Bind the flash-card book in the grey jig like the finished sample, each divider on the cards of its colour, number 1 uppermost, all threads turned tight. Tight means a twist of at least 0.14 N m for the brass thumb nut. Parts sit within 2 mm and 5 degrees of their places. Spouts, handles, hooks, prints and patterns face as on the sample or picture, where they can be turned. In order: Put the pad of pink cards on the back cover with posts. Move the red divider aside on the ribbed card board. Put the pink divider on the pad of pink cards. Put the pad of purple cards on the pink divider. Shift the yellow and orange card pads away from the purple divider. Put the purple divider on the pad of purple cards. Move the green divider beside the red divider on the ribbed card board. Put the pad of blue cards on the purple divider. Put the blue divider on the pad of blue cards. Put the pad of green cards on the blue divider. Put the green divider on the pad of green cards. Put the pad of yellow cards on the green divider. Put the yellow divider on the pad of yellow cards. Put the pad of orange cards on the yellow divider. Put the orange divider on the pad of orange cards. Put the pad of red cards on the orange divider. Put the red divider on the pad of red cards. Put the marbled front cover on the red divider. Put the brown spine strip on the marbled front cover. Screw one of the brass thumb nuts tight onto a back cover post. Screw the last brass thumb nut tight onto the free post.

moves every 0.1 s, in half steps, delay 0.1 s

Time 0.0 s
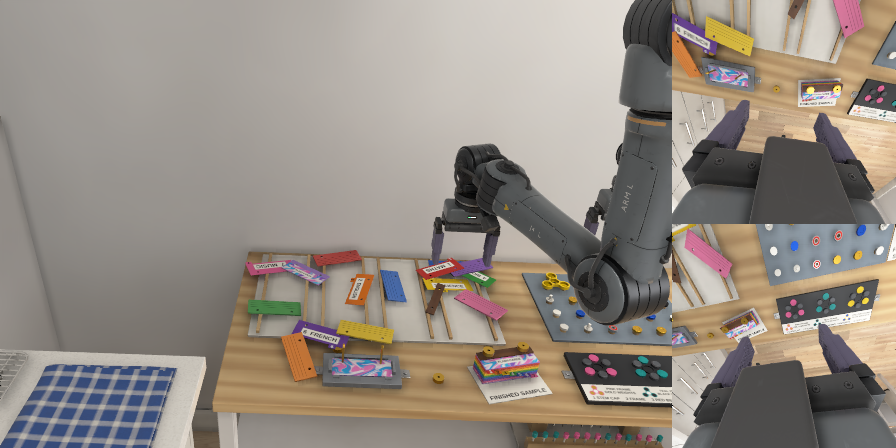C532 R650668506500600500600500500094e709620437 L571672495500600500600500500094e603623411

hold
B501502500
B502508500
B505515500
B508523500
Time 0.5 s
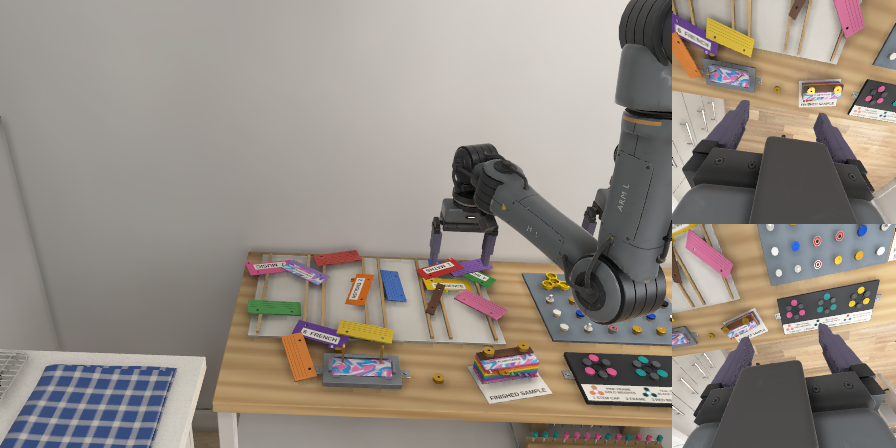C532 R647668506500600500600500500094e706620438 L568672496500600500600500500094e600623412

B510531500
B512537500
B514543500
B516549500
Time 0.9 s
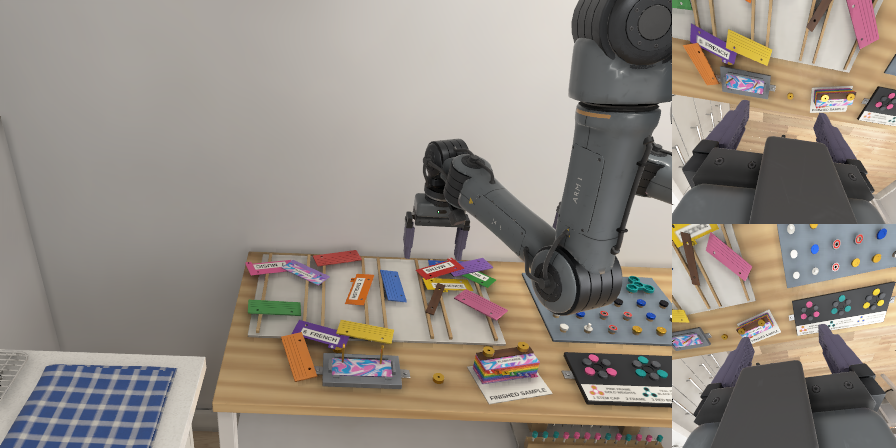C532 R634668511500600500600500500094e695620441 L555672501500600500600500500094e589623416

B518554500
B519558500
B520561500
B521564500
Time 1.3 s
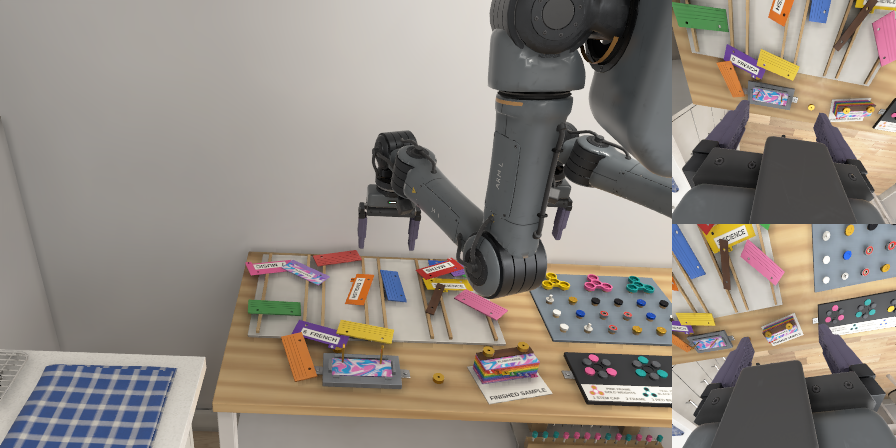C532 R610668519500600500600500500094e671620449 L530672509500600500600500500094e566623423

B522565500
B522566500
B522566500
B521565500
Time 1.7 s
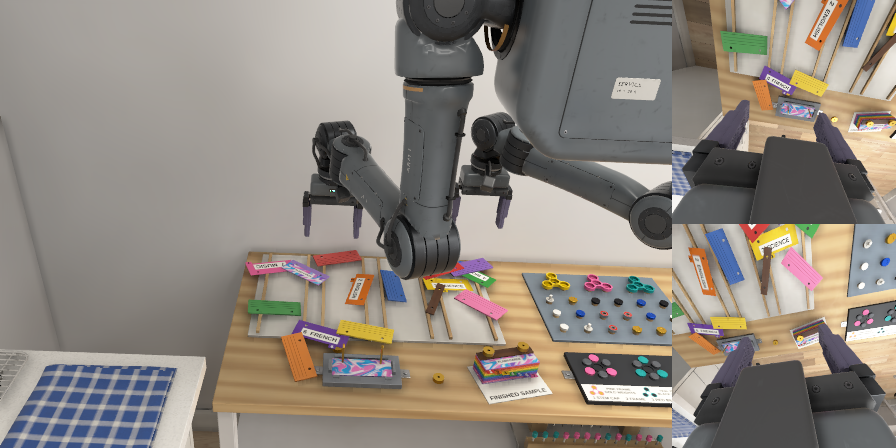C532 R577668530500600500600500500094e635620461 L497672520500600500600500500094e530623435

B521563500
B520560500
B519557500
B517553501
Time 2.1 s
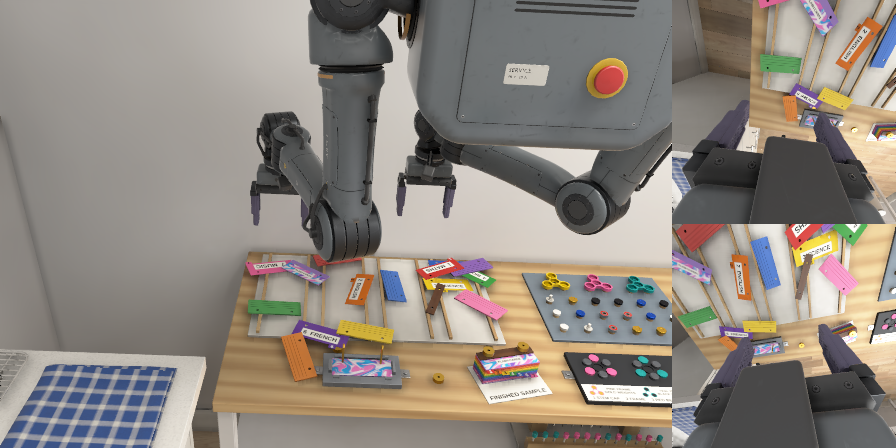C532 R550668539500600500600500500094e608620470 L470672529500600500600500500094e503623444

B515547501
B513541500
B512535499
B510528500
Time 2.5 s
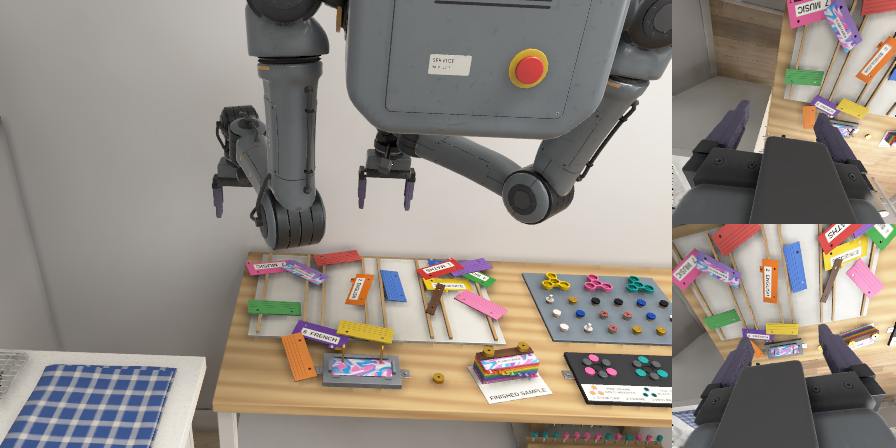C532 R533668544500600500600500500094e593620475 L453672534500600500600500500094e488623449

B507521500
B504514500
hold
hold
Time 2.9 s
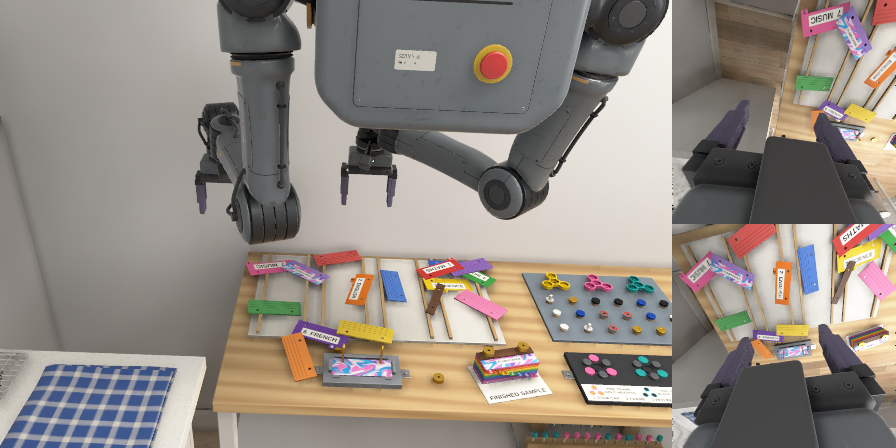C532 R524668547500600500600500500094e583620478 L445672537500600500600500500094e478623452

hold
hold
hold
hold
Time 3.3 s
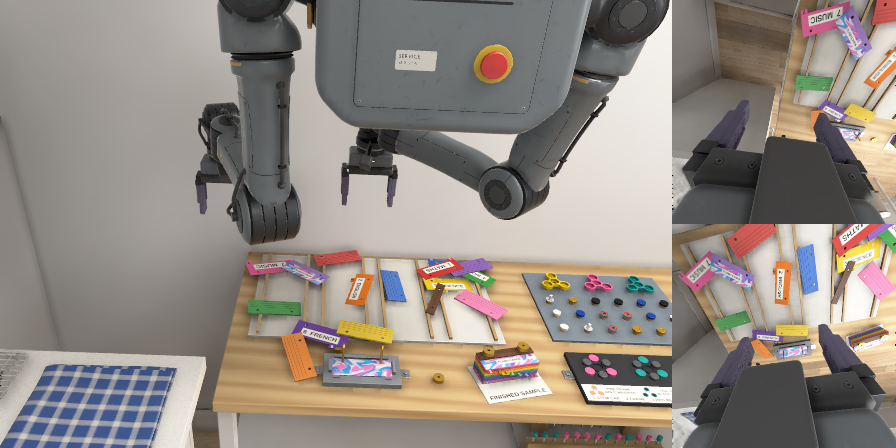C532 R525668547500600500600500500094e583620478 L445672537500600500600500500094e478623452

hold
R500502500 L500502500
R500510500e500510500 L500510500e500510500
R500520500e500522500 L500520500e500522500
R500532500e500534500 L500532500e500534500
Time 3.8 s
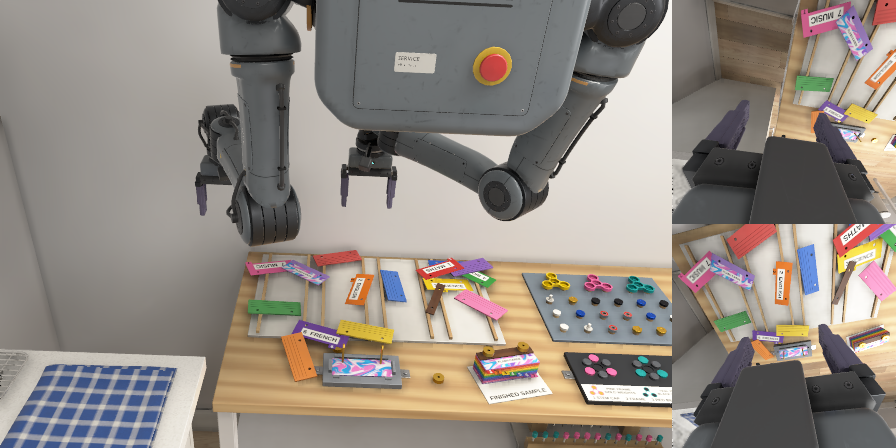C532 R525670547500600500600500500094e583621478 L445674537500600500600500500094e478623452

R500542500e500540500 L500542500e500540500
R500552500e500542500 L500552500e500542500
R500550500e500542500 L500550500e500540500
R500542500e500540500 L500542500e500540500
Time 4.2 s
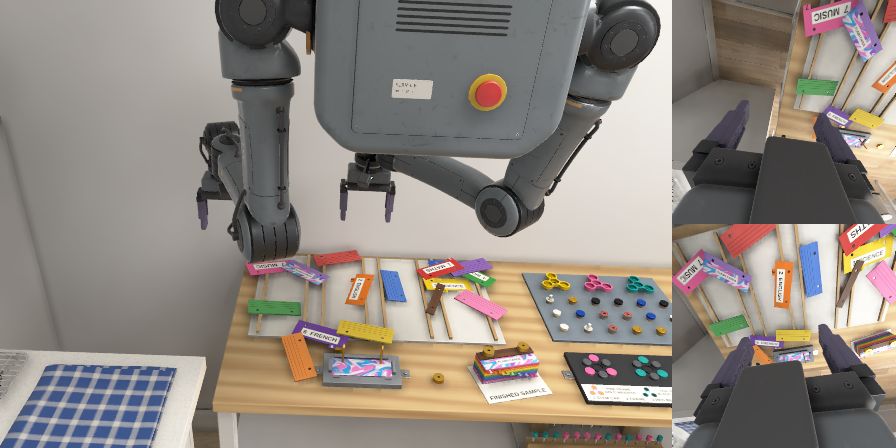C532 R525680547500600500600500500094e583629478 L445684537500600500600500500094e478632452

R500540500e500540500 L500538500e500540500
R500540500e500540500 L500540500e500540500
R502538499e500540500 L500538500e500540500
R500538500e500540500 L500538500e500540500
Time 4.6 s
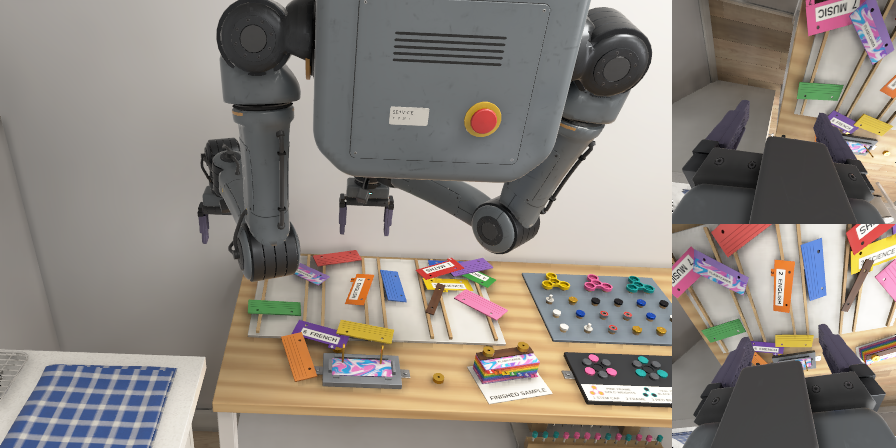C532 R525689547500600500600500500094e583638478 L445693537500600500600500500094e478641452

R500540500e500540500 L500540500e500540500
R500540500e500540500 L500540500e500540500
R500538500e500540500 L500538500e500540500
R500540500e500540500 L500540500e500540500
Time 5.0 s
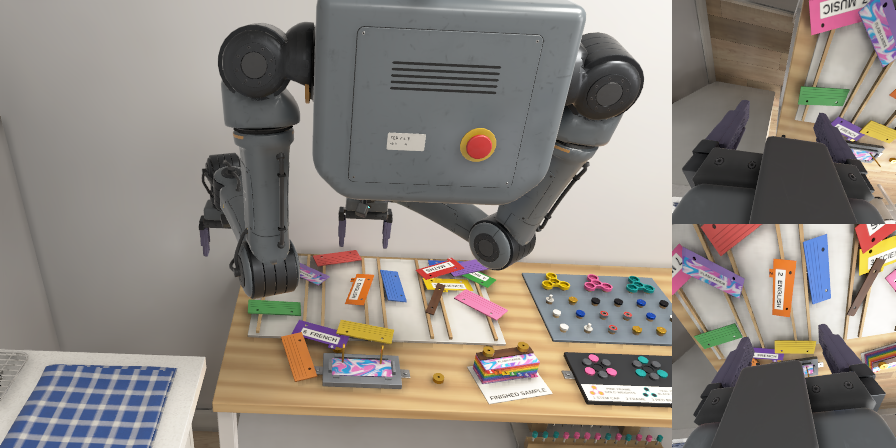C532 R525698547500600500600500500094e583647478 L445701537500600500600500500094e478649452

R500538500e500540500 L500538500e500540500
R500540500e500540500 L500540500e500540500
R500538500e500540500 L500538500e500540500
R500532500e500540500 L500532500e500540500
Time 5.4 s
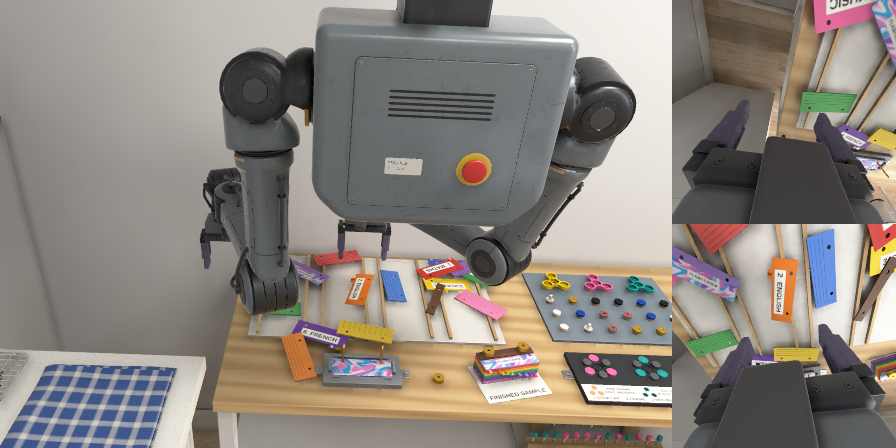C532 R525706547500600500600500500094e583655478 L445710537500600500600500500094e478658452

R500520500e500534500 L500520500e500534500
R500508500 L500508500
hold
hold
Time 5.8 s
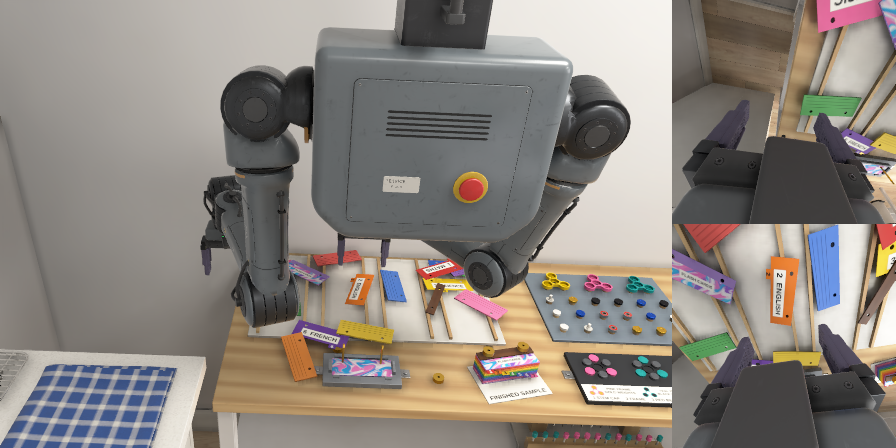C532 R525710547500600500600500500094e583662478 L445714537500600500600500500094e478665452

hold
hold
R503502500 L504504507500506500500
R511504501500496500500 L507510517498516501500
R531510499500492497500 L520520541500536503500
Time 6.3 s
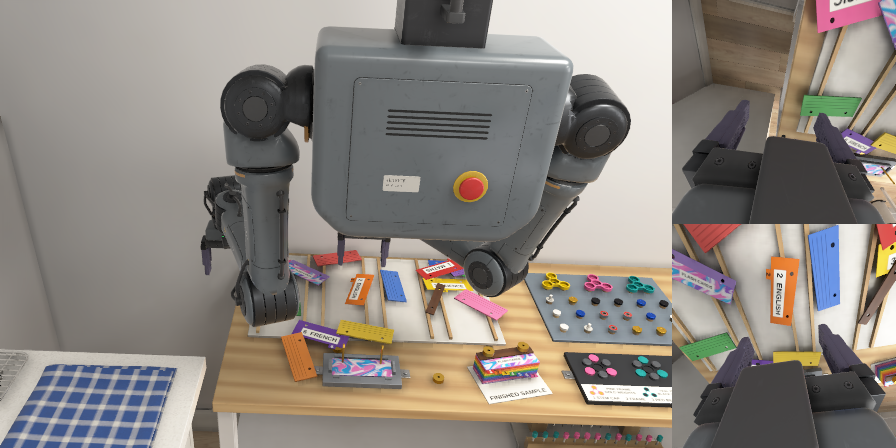C532 R525710547500600500600500501094e584662478 L446714538500600500600500497094e477665454

R551516498500486497500 L533530564500556506495
R578526498500478497500 L539538580498570507500
R598532496499474496495 L541540586498578507500
R611538496498470494500 L545530591495582507500
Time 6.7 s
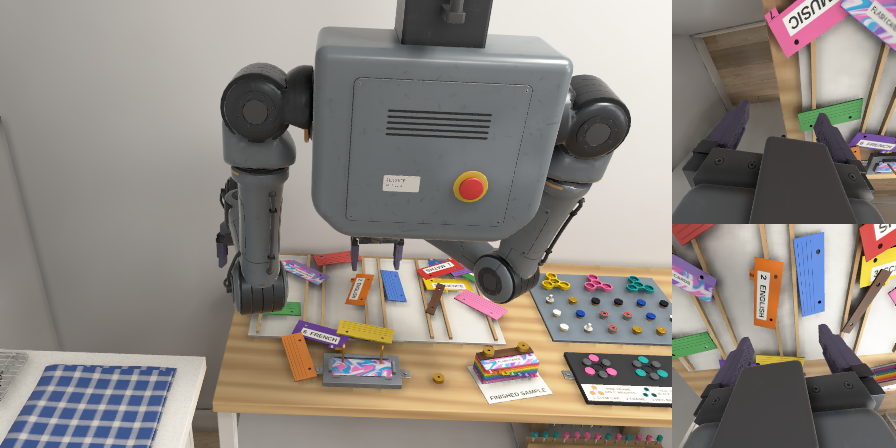C532 R536713547502600500599498511094e589663474 L451720550496600499592504461094e472665462

R616540496499468493500 L544520589495580507495
R619536496499468493500 L537508582495570504500
R619530493498468494495 L530502564495556504495
R618522495498468494500 L520500538497534503500
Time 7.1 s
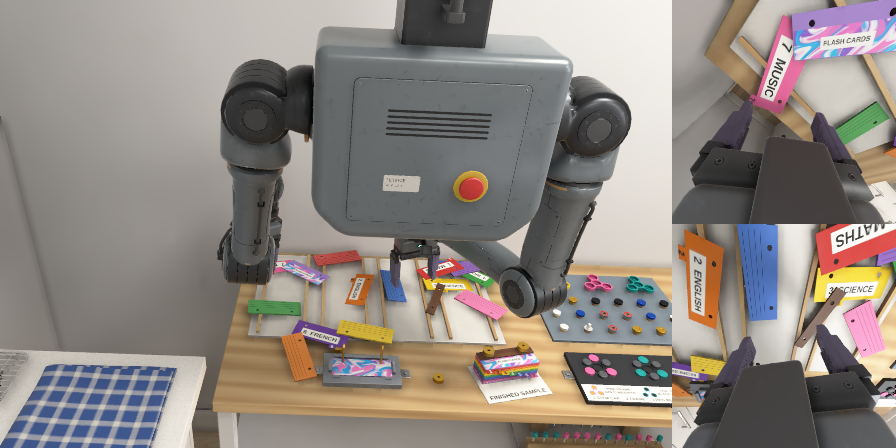C532 R561722546506600500594494534089e599665465 L461725569490600499554504416085e466662480

R618514495498468494495 L509500516498516501495
R612508494498468494500
R602504495498472494495 L500500500500500500495
R581500498498478494500
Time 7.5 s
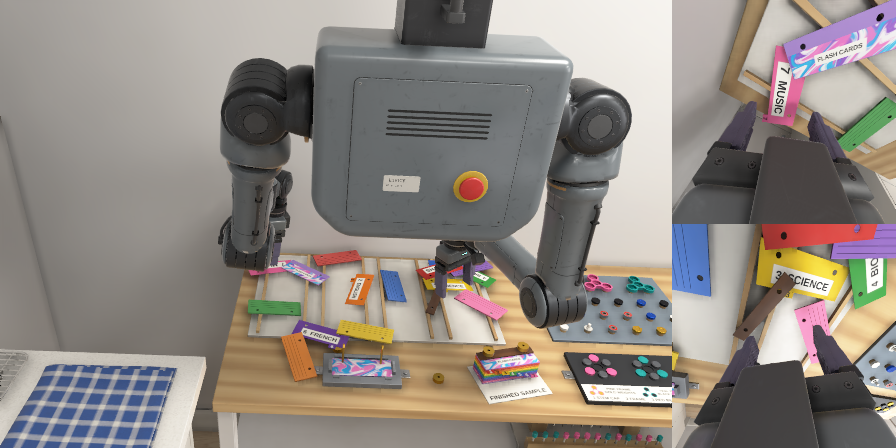C532 R587725544510600500582492557079e605665458 L463725574489599499539504408075e465660486

R558500497497484497495 L500500500502500499495
R533500498499492498500
R514502498499496498495 L499500498500500500497
R506500500 L498500501
